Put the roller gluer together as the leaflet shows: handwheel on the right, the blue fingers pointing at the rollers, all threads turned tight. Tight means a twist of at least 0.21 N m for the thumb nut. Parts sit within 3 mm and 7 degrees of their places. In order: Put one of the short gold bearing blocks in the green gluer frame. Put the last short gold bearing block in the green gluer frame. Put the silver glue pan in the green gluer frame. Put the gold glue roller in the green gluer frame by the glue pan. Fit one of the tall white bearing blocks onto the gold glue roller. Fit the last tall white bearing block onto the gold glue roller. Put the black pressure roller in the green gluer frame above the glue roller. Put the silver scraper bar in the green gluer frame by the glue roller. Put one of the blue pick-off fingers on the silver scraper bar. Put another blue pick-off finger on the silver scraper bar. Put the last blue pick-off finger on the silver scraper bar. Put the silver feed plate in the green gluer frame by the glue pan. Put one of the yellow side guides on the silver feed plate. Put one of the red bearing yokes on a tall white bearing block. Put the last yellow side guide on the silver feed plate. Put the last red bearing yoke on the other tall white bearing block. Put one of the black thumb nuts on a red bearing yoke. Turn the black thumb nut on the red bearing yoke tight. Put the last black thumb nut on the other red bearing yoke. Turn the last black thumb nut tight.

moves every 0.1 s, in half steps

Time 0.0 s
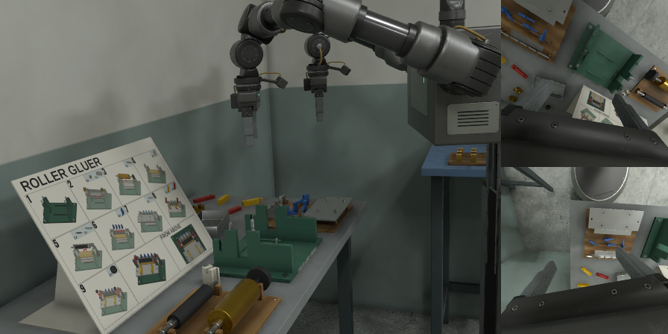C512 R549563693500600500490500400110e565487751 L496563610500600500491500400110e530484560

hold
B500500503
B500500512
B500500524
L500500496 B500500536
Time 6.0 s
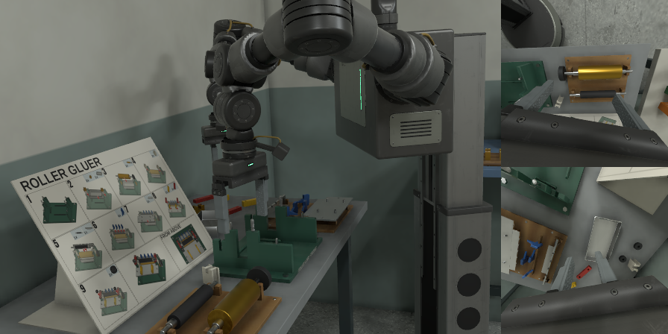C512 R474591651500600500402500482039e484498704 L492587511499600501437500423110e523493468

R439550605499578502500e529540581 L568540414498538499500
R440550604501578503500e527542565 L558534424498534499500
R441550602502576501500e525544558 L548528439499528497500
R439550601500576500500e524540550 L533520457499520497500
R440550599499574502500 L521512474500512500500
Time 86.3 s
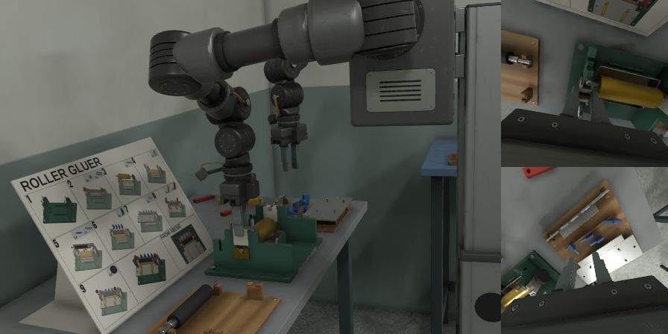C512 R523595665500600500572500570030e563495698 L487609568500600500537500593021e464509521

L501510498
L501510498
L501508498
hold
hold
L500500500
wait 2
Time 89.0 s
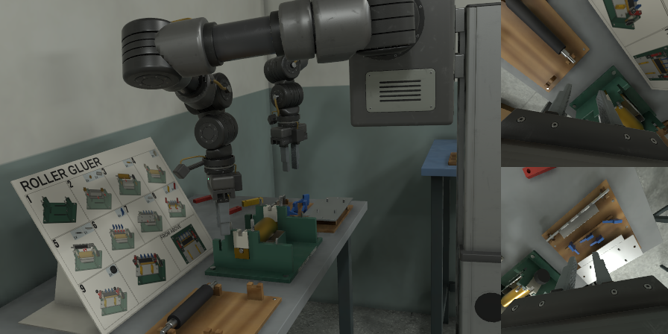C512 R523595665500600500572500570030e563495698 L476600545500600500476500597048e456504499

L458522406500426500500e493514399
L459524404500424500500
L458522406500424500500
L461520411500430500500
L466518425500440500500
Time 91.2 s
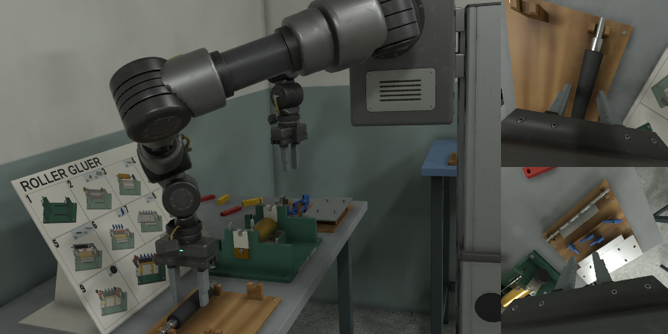C512 R523595665500600500572500570030e563495698 L461625512500600500408500538048e460520462

L502526501
L500512500
hold
hold
L501500498500500500471
hold
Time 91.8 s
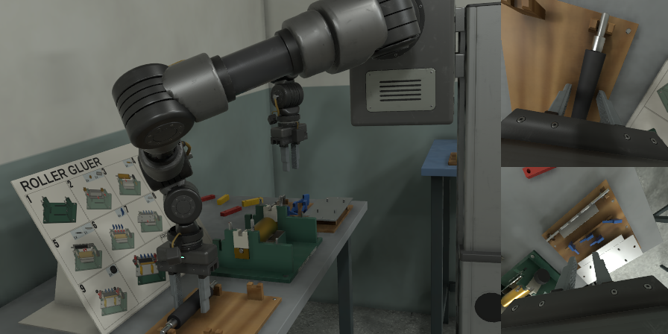C512 R523595665500600500572500570030e563495698 L461628512500600500408500538047e461522463

hold
hold
hold
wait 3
L500480500
L500458500
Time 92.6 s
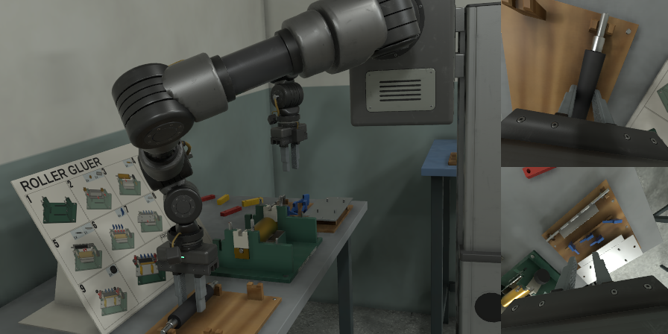C512 R523595665500600500572500570030e563495698 L461626512500600500408500538029e461521462

L499432502
L501410503e489440489
L505400508e488432498
L508402518e488434508
L517416540e486446531
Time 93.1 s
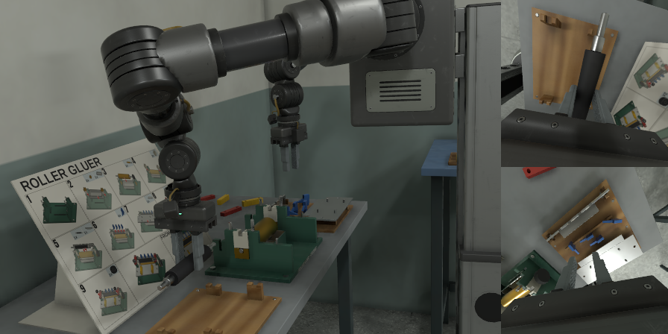C512 R523595665500600500572500570030e563495698 L462604514500600500408500538029e458507460

L526432563e484456556
L534456581e484474584
L540480592500500500500e486472606
L546492605e493480623
L548494612e502496627
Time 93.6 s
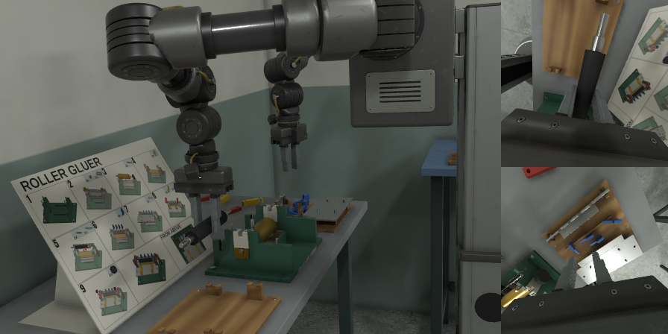C512 R523595665500600500572500570030e563495698 L472594535500600500407500538029e455498484

L551496615e511504626
L551498615
L551496615
L551496615e538484621
L550498612e546480622
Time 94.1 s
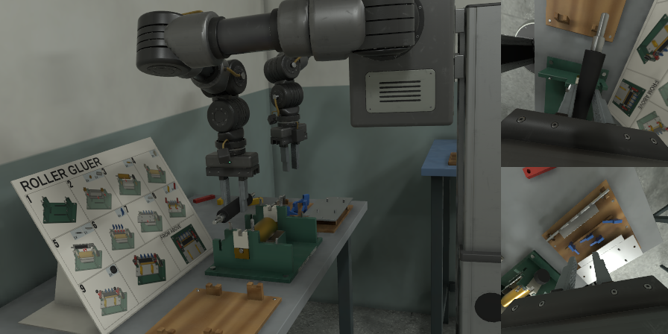C512 R523595665500600500572500570030e563495698 L486594566500600500407500538029e462499518

L544498604e548494601
L540504587e544512583
L531512571e540514564
L522530551e533532549
L515546533e526548533
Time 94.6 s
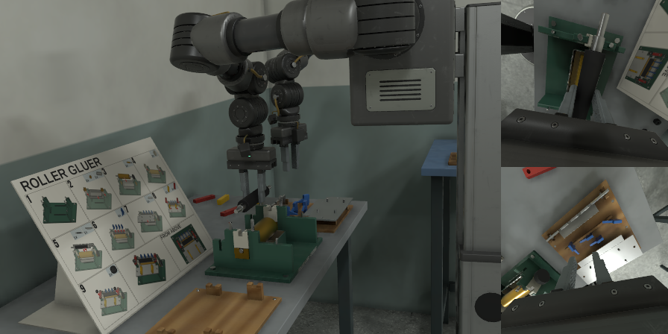C512 R523595665500600500572500570030e563495698 L495597589500600499407500538029e473502539

L508548518e517544517
L502534505
L500516500
hold
hold
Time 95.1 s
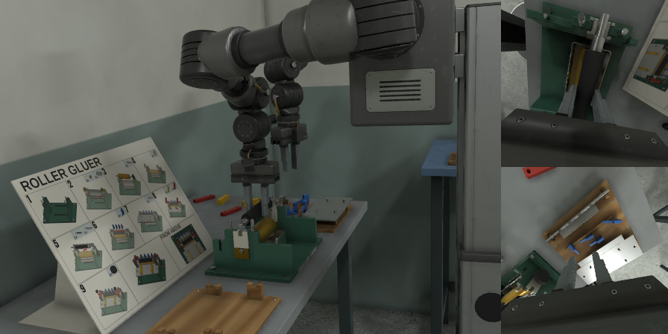C512 R523595665500600500572500570030e563495698 L497605591500600500407500538029e476509541

hold
hold
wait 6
L500500500
L499504502
L499508502501500498500
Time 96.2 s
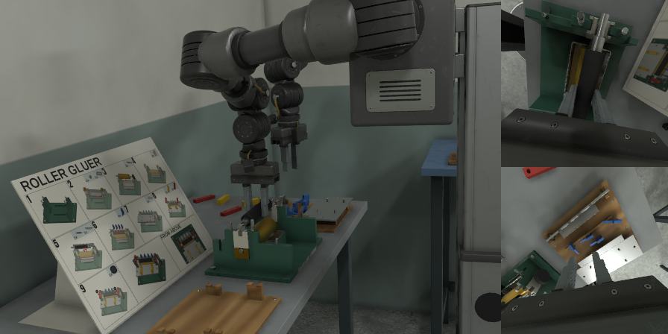C512 R523595665500600500572500570030e563495698 L496606591500600500408500538029e476509541

L500508500
L501510498
L501510498
L501510498
L500508500
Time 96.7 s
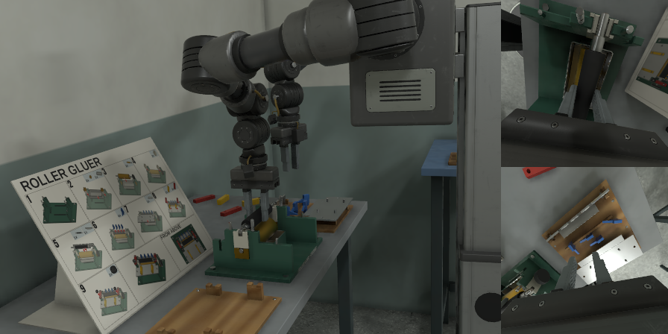C512 R523595665500600500572500570030e563495698 L496609591501600500407501538029e476511541

L500508500
L500510500
hold
hold
L500498500
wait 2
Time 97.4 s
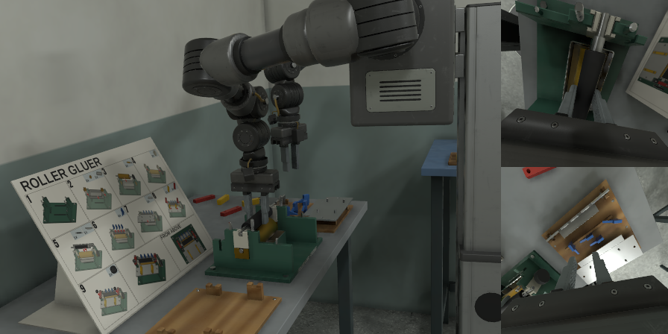C512 R523595665500600500572500570030e563495698 L496611591501600500407500538029e477513541

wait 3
L501500498500500500510
L501500498500500500509
hold
hold
L500500500
hold
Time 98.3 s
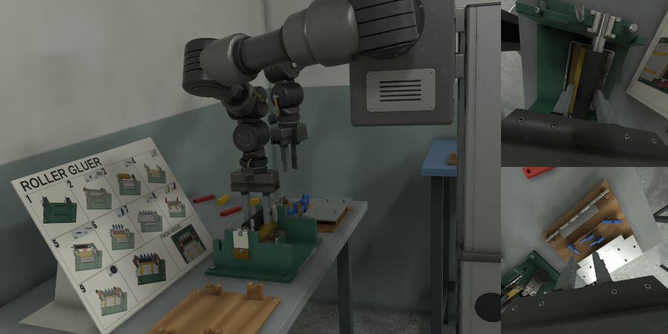C512 R523595665500600500572500570030e563495698 L496611591501600500407500538038e477513541

hold
R495504502500512500494 L500482500
R491510507500524500500 L501462498
R483516511500540500500 L498442495
R477522515500552500500 L496432488
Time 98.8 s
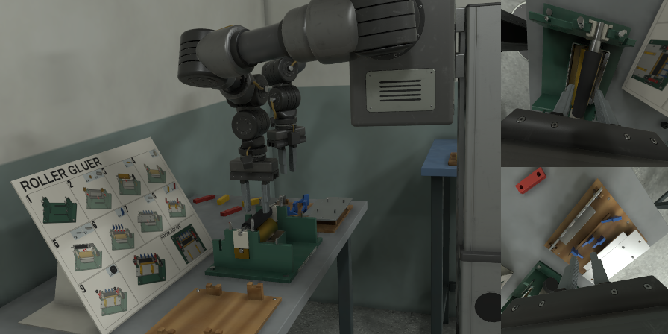C512 R520598667500600500585500552024e562496698 L496602591500600500407500538038e475508540

R474528518500564500500 L492438469
R471530521500572500500 L485454448
R469530520502574501500e478516492 L481476431
R469530520502574501500 L477490419
R472526517500564500500 L473500400e459490421
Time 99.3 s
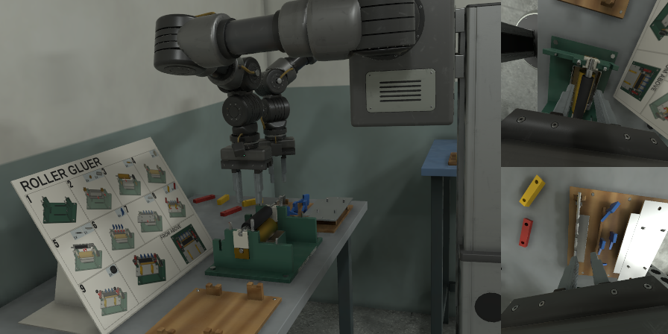C512 R513606672500600500599500489024e557501696 L491593574500600501407500538038e466501527

R477526515500552500500 L469502388
R483536511502540501500 L469502384
R489546507502528501500 L468502379
R494542504500516500500 L469502377
R497530501 L467502381e486494384
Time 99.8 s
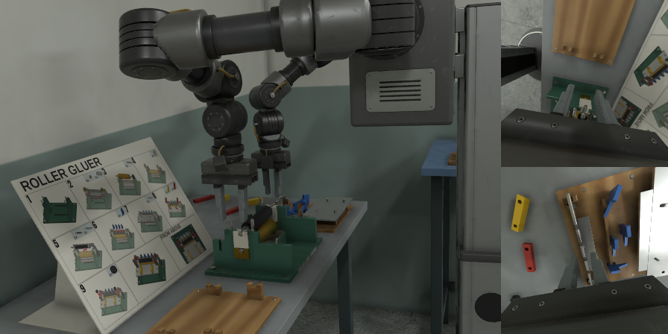C512 R509616675501600500592499462024e553508694 L482594542500600501407500538038e456500497

R500516500 L467502381497500501500e493490382
R502506501 L468502379e501492372
L470502380e511496367
L468502379e522496365
L466502379e533492365
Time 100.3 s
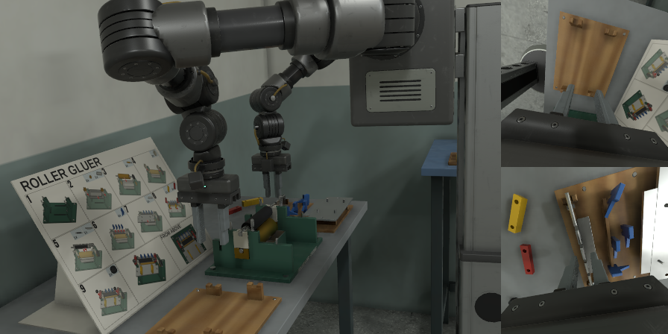C512 R509618675501600500592499462024e552509694 L473594510500600500408500538038e457498462

L468504379e544494369
L467502381e551492374
R500500500 L470502386
L473502400
L478502417
